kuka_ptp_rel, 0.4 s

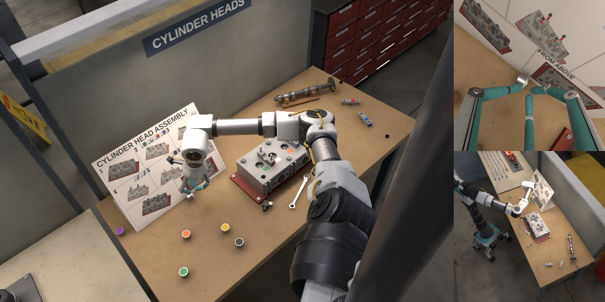R joints 37 68 -41 94 -118 78 -51, 538 -440 903, 24 -9 -97, -34 -94 0, 13, tips 0 -22 200, 7 5 200, -8 4 200. Torso joints 439. Base. Camera 40 179 1952, 32 -58 -75, -92 -37 -10

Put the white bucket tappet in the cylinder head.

GRIP(19.3)
SET_thumb({thumb_x 0.0, thumb_y -7.5, thumb_z -0.1})
